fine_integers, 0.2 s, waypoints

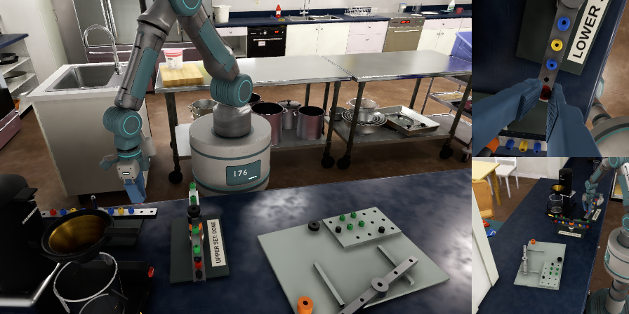R 306 -399 127, 0 1 -100, -95 32 0, 13. Base. Camera 1120 -377 720, -81 29 -52, 34 94 -1
30598,-39893,12661,-18237,25476,106,1304,0,0,0

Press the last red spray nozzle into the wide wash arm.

30491,-40246,12144,-18152,25545,3,0,23,14,0
